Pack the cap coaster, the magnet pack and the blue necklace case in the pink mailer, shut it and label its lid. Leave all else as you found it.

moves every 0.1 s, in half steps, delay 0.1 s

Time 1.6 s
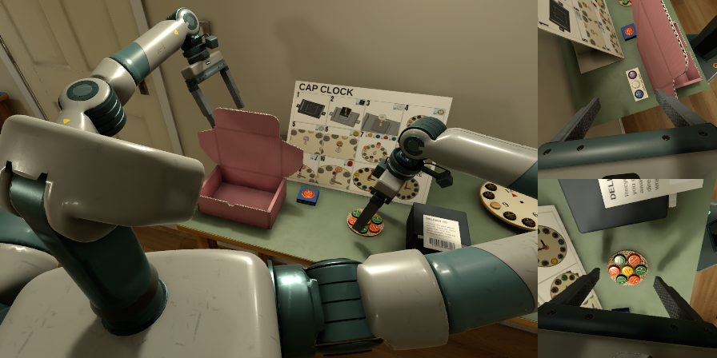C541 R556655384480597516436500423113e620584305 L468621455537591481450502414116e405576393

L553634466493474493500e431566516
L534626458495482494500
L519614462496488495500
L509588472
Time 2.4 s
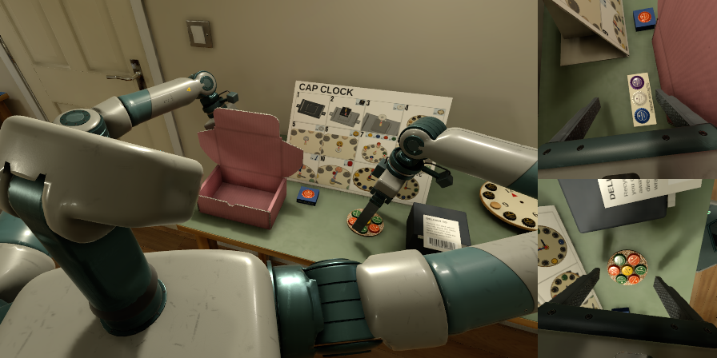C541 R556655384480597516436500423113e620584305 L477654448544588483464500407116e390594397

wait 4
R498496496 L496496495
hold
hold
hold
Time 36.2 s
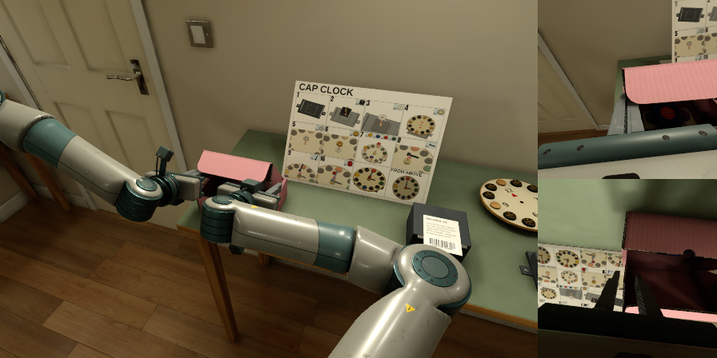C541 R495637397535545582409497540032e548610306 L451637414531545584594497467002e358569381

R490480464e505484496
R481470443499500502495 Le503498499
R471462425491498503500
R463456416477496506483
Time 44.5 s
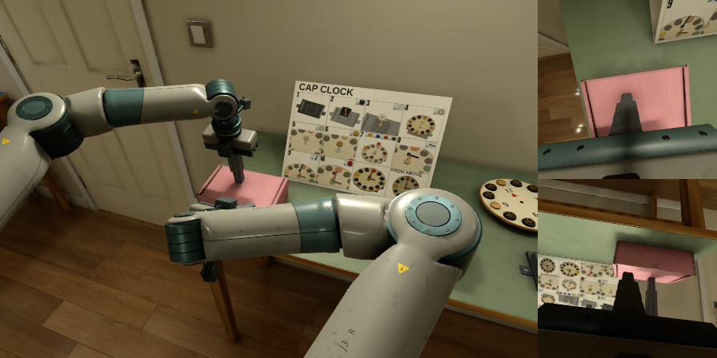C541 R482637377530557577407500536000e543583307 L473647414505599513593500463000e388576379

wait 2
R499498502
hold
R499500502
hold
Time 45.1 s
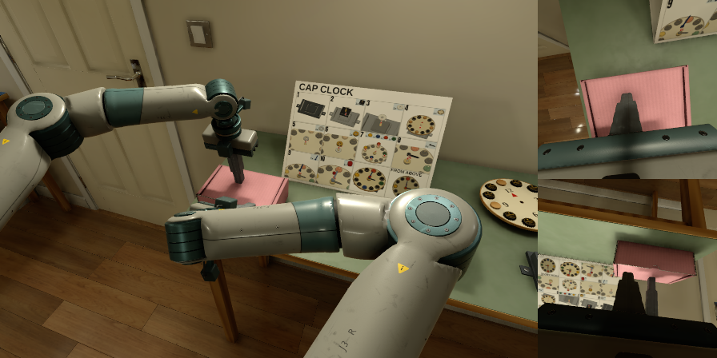C541 R482637378530557577407500536000e542583307 L473647414505599513593500463000e388576379

R500500500
hold
hold
R510498500499498497500 L497502498
R527498499497496493510 L497492498
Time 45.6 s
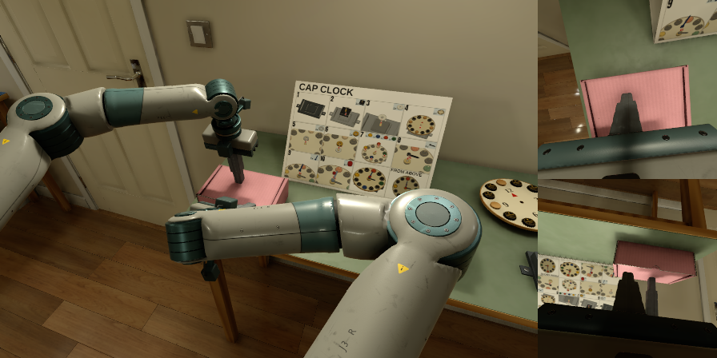C541 R482637378530557577407500536000e542583307 L473647414505599513593500463000e388576379

R564498498494488484507e546490447 L487474501
R603498495489482473500e573486414 L473454508
R633496489486474464505e589484384 L439440522
R649496483485470458507e591490366 L401440534503500499500
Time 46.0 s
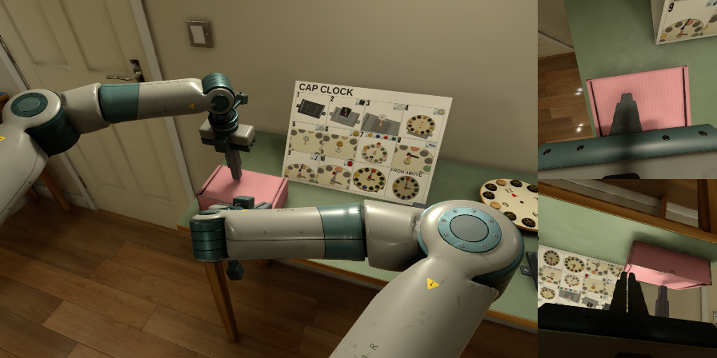C541 R494638378531557576405512529006e549581300 L470642415505599513593500463000e387575379

R655496475486468454500e588492354 L384450542
R653496467483466450504e575494351 L391460539
R653494454482464449500e566500344 L423474527
R649496442480464448505e557504338 L459486513500500500500
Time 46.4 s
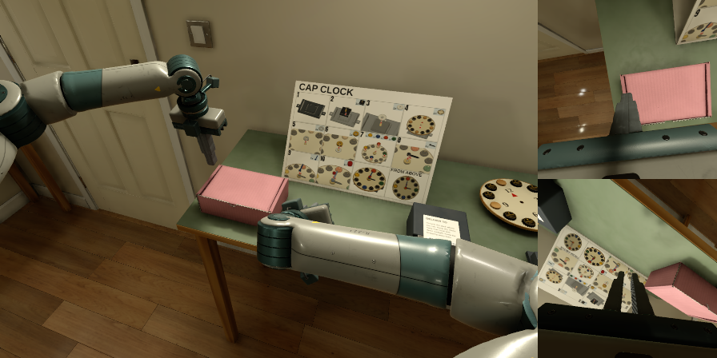C541 R521637374531556577409540508015e564579275 L452634422506599515593500463000e371570380

R646496428480462445500e548516334
R640500419481462443505e537526332
R633504412481462443500e531550327
R628508405481462443504e519570331
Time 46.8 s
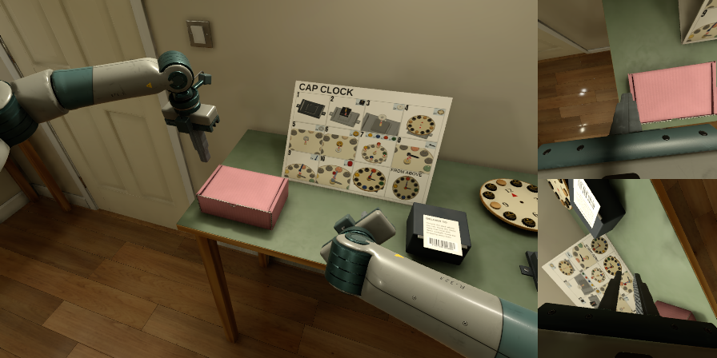C541 R547637361531555577427566482025e573581246 L450633423506599514593500463000e367570381

R626512404481462443500e509588331
R628516405481462443503e496592340
R619520414482466449500e487582360
R607520425484470455500e481568390
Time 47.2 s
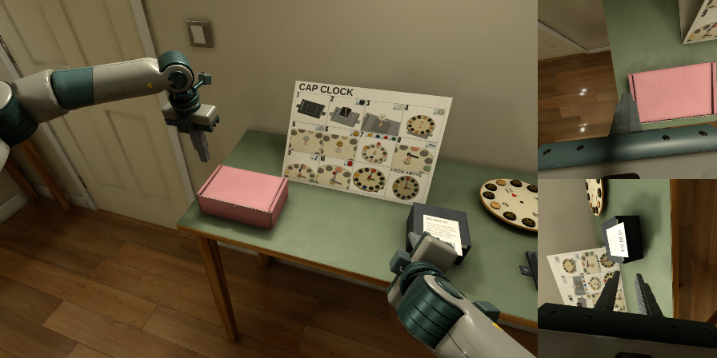C541 R569640345531554578459582460032e575595215 L450633423506599514593500463000e367570381

R575516447488478468500e484546428
R543508469494488481500
R516502487497496491500
hold
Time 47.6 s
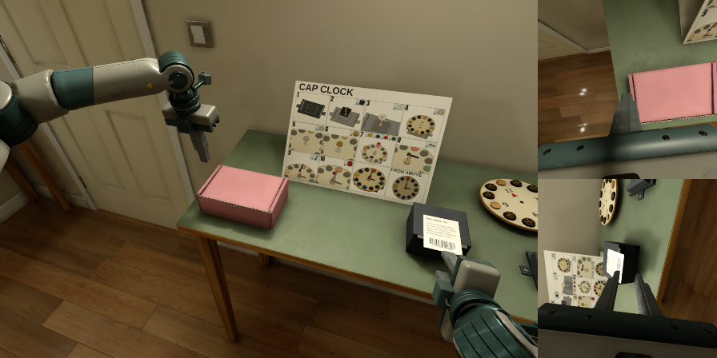C541 R582643336531553579479585451032e572605199 L450633423506599514593500463000e367570381

hold
R498496499
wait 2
L494498501
hold
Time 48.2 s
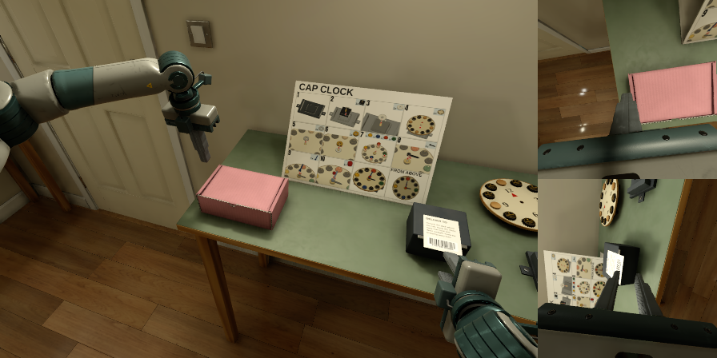C541 R582643336532553578480585451032e572605199 L450633423506599514593500463000e367570381

hold
hold
R497498501
R500500507500498500500
R503502517
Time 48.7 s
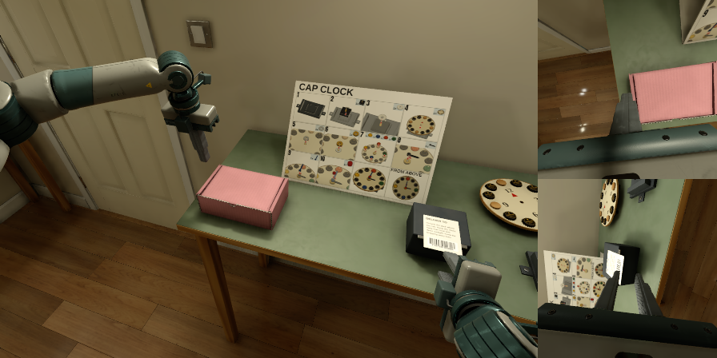C541 R582643336532553578480585451032e572605199 L449633424506599514593500463000e367570381

R509504533
R513506548501498498500
R517504557
R518500558501498498492
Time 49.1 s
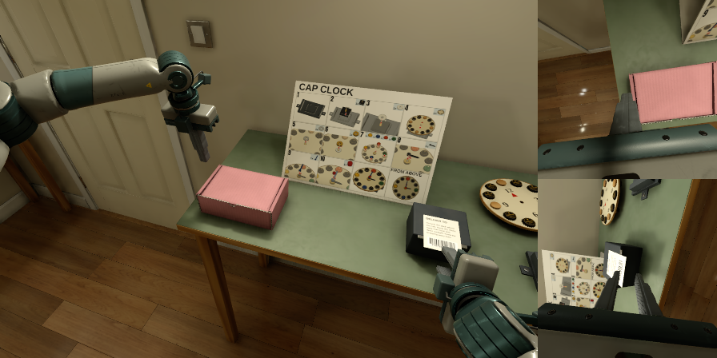C541 R584644341531553579480585450032e573602204 L449633424506599515593500463000e367570381

R516494547
R511490534500500500491
R505488518500500500500
R500488507
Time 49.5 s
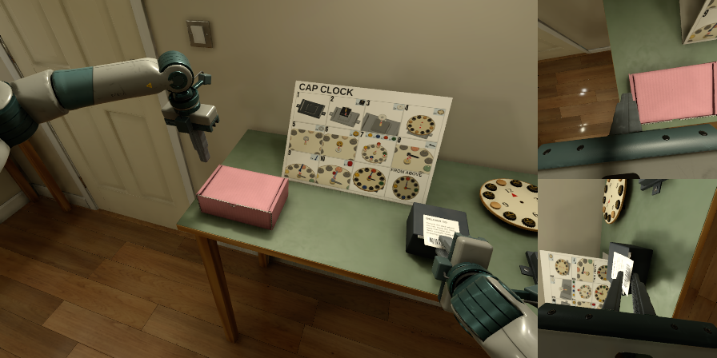C541 R587644350531553579481585450018e575599212 L449633424506599514593500463000e367570381

hold
hold
hold
R498498499500500500482
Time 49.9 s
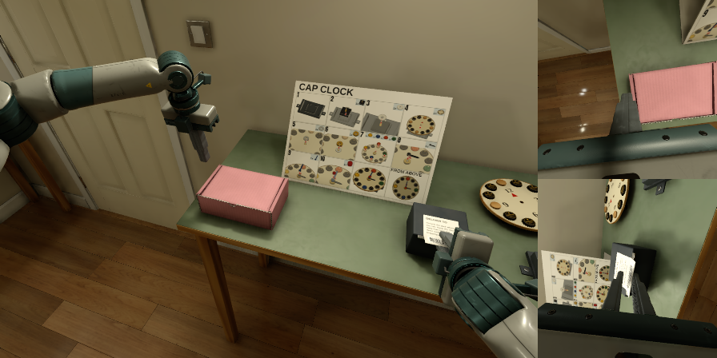C541 R587643351530553579481585450018e575598213 L449633424506599515593500463000e367570381

hold
hold
hold
hold
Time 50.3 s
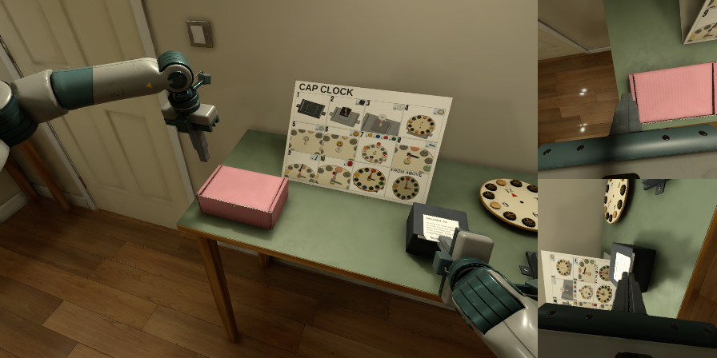C541 R587643351530553579481585450000e575598213 L449633424506599514593500463000e367570381

hold
R498492499
R498484499
R498468499
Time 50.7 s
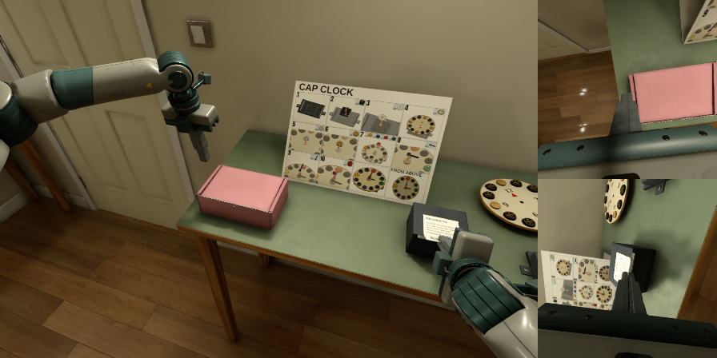C541 R587643351530553579481585450000e575598213 L449633424506599514593500463000e367570381

R498448499
R498428499
R497410498
R496418499
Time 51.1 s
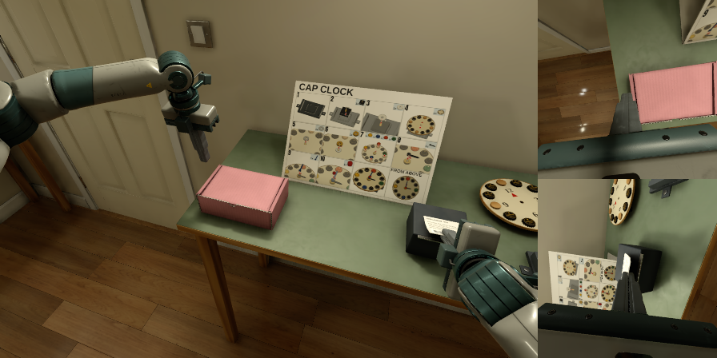C541 R587636351530553579481585451000e575597213 L449633424506599514593500463000e367570381

R496438499
R497466501
hold
hold
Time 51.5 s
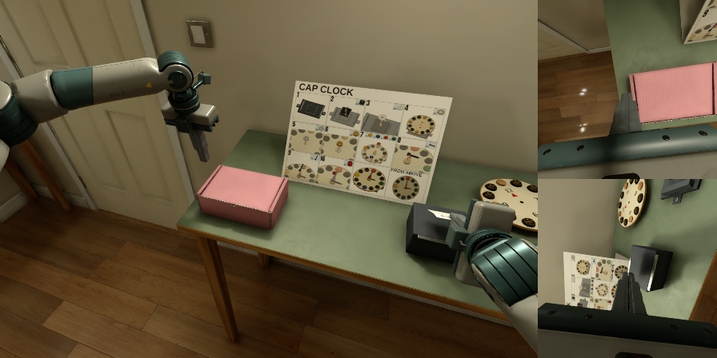C541 R587625351530553579481585450000e575594213 L449633424506599514593500463000e367570381

hold
hold
hold
R496496499
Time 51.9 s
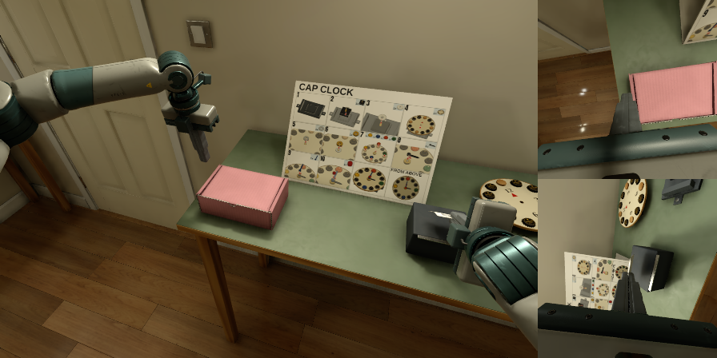C541 R587624351530553579481585450000e575594213 L449633424506599514593500463000e367570381

R494496498
hold
hold
hold
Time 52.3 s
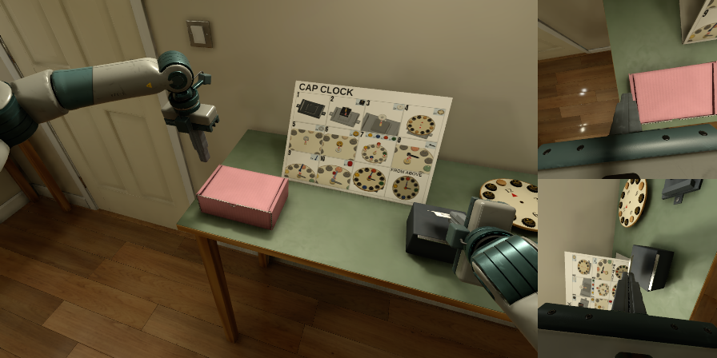C541 R587624351530553579481585450000e575594213 L449633424506599514593500463000e367570381

R481496506
R460494516e502480526
R423492535e503466553
R394490549e502454574
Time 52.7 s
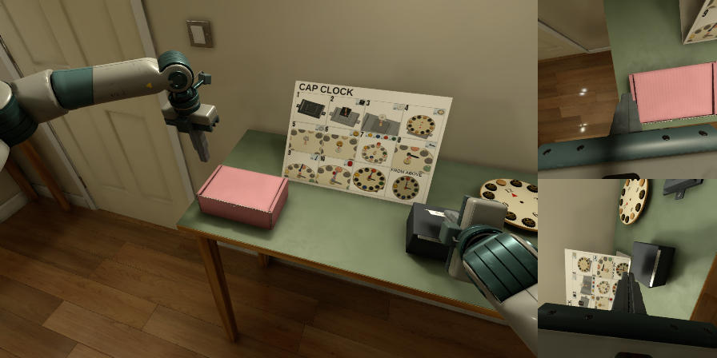C541 R583624353530553579481585450000e575593214 L449633424506599515593500463000e367570381

R366490561e498446605
R356490566e493442621
R352488568e486444634
R352488568e476442641
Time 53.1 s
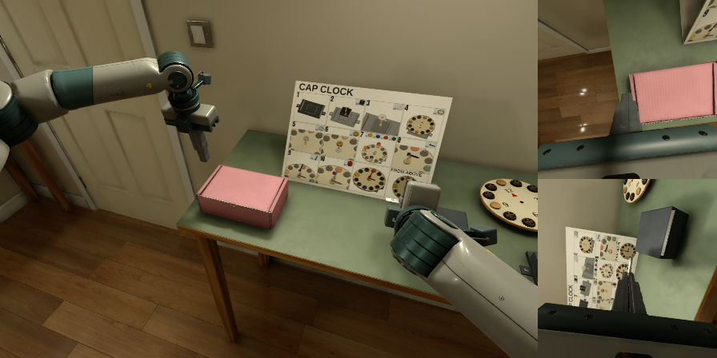C541 R562623364531553579481585450000e575585229 L449633424506599514593500463000e367570381

R352490568e466444649
R352492568e453444654
R350494567500500500500
R351496565
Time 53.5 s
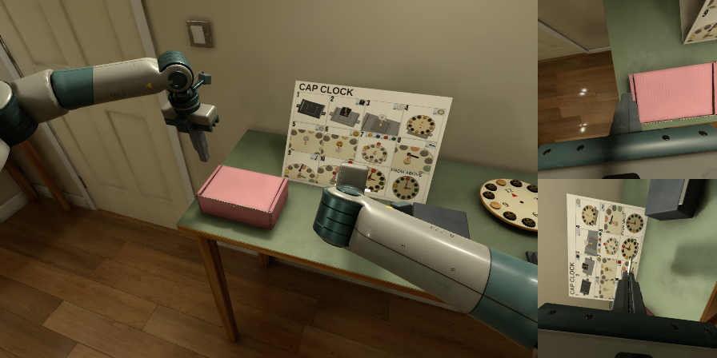C541 R537621376531553579481585450000e570575254 L449633424506599514593500463000e367570381

R351496565e417464657
R351500565e409468651
R350504567e397474648
R353508567502500501500e392488640
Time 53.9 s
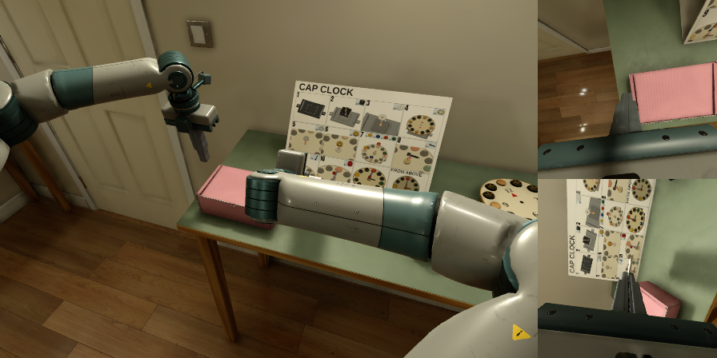C541 R511621388531553579481585450000e557567280 L449633424506599514593500463000e367570381

R352514564e385496632
R356520562
R371528555501500498500
R395538544 L501498496
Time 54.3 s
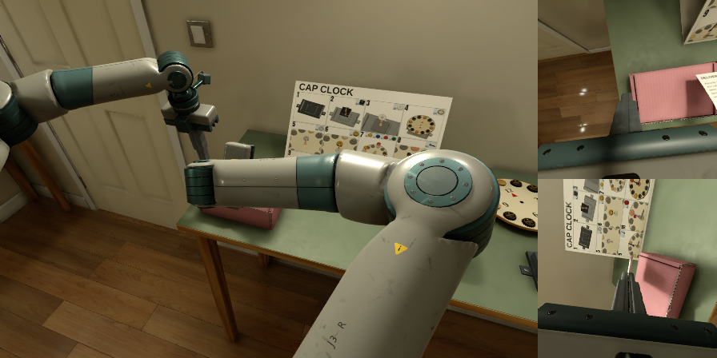C541 R486624399531553579480585451000e539565303 L449633424506599514593500463000e367570381

R429546526 L512502493
R461554507e466536540 L530506489
R482552490e484532523 L561514481
R491548482e494528515 L589522473
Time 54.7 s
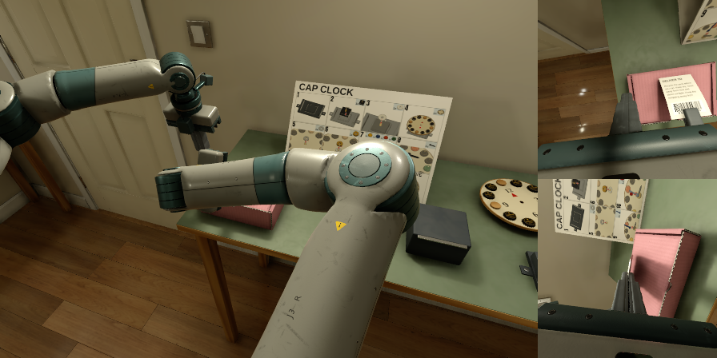C541 R474633404532553579481585451000e526570316 L451634423506599514593500463000e368570381

R493544478 L608528470
R495542479 L612530467
R494536484 L602532471
R495526489 L583532474
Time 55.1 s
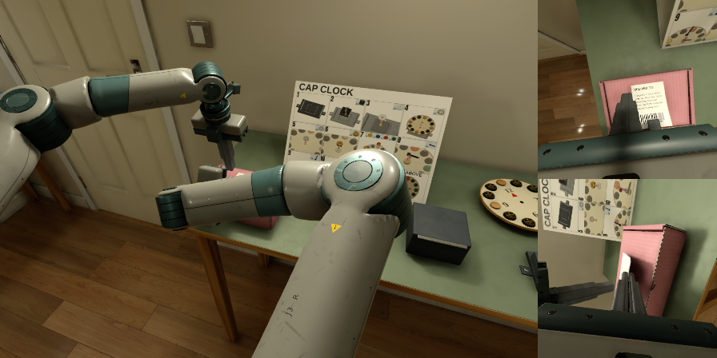C541 R473641401532552579481585451000e525574318 L469639418505599514593500463000e383572379

R497514493 L552534484
L526534491
L505530496
L499522497
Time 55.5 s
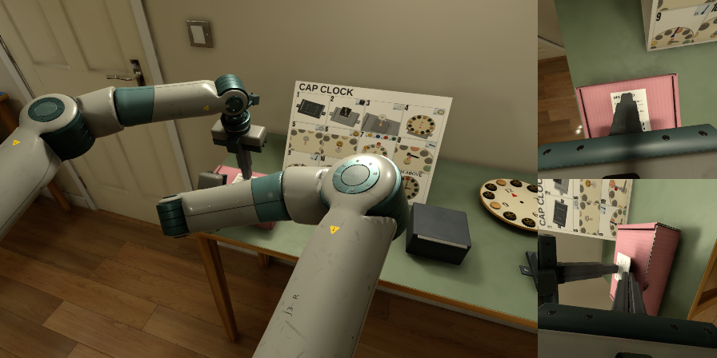C541 R472644400532552579481585451000e525577319 L478645416505599514593500463000e394576377

L497514498
hold
hold
hold
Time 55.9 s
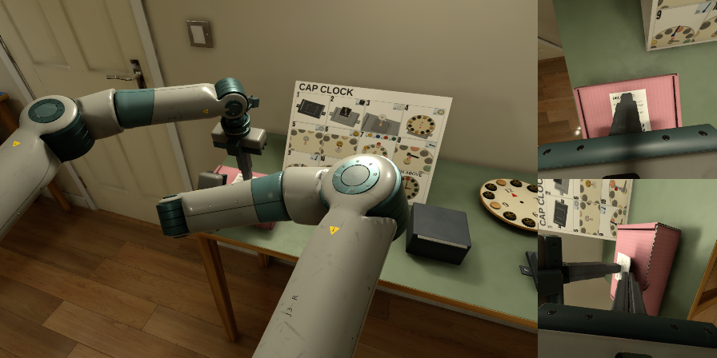C541 R472643400531552579481585451000e525577319 L479646416506599515593500463000e394577378

R498496499500502500510
R500494500500502500513
R501490503
hold
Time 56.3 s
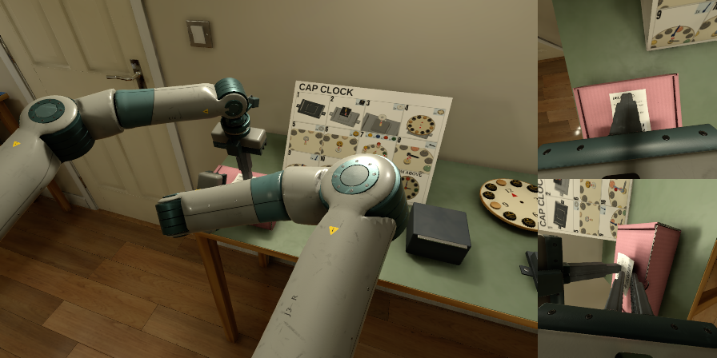C541 R472643400532552579480585451013e525577319 L479646416506599515593500463000e394577378

hold
R500496500
hold
hold
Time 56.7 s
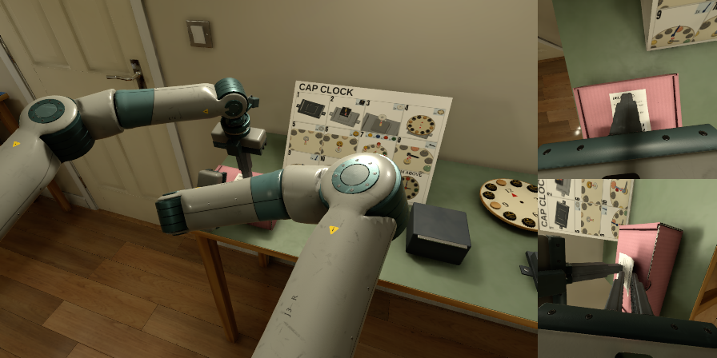C541 R473642401532552579480585451013e525576319 L479646416506599515593500463000e394577378

R497494493
R496488485 L498510499
R495478472 L498500499
R499470458500500500511 L498492496
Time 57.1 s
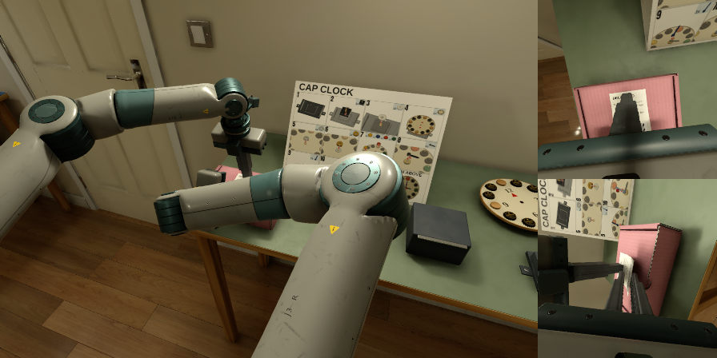C541 R472641400532552579480585452013e525576319 L479646416506599515593500463000e394577378

R528464444e538470463 L497482493
R563460432500500500513e567466437 L493476485e495482497
R598460424e597470411 L487478469
R613462420500500500512e608478395 L483486457
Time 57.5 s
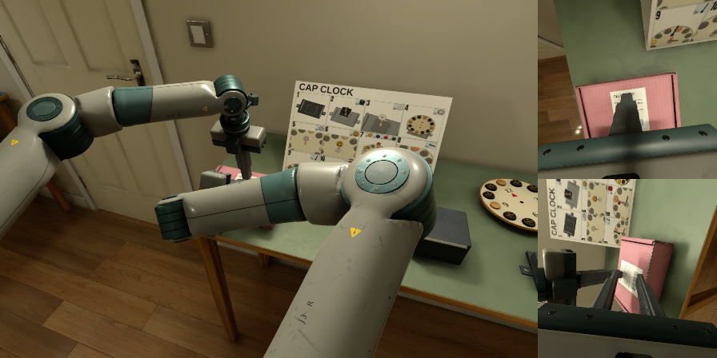C541 R478635390532552579480585452037e530571313 L478644415506599514593500463000e394576377

R615464424 L485502458
R606466430 L487516469
R579476448 L491524484500500500500
R549486468 L496528492
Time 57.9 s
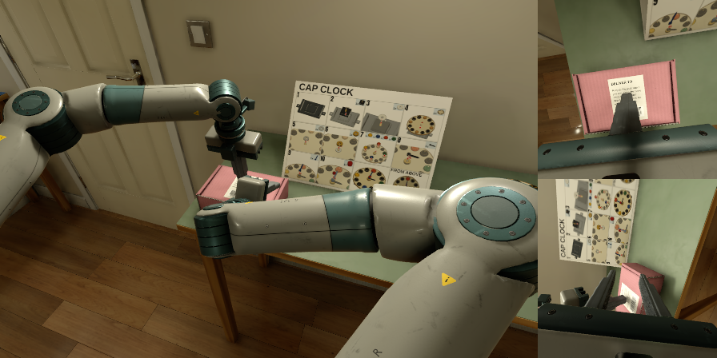C541 R498629377531552579480585452049e548568294 L476645409506599515593500463000e389573378

R520494485
R506496495
L497500498
L497490498
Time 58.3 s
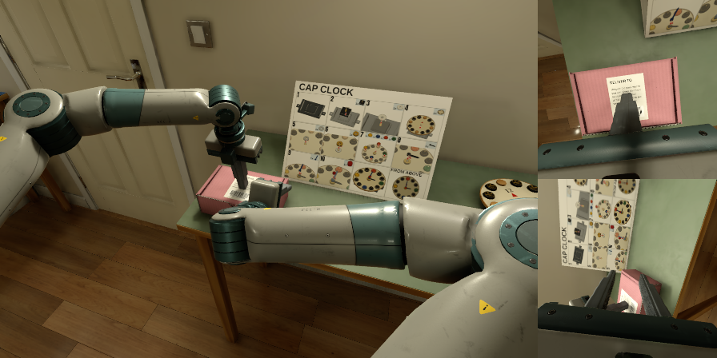C541 R502628374532552579480585452049e554568287 L476647408506599515593500463000e389574378

L495482494
L492474487
L487478469
L482488456
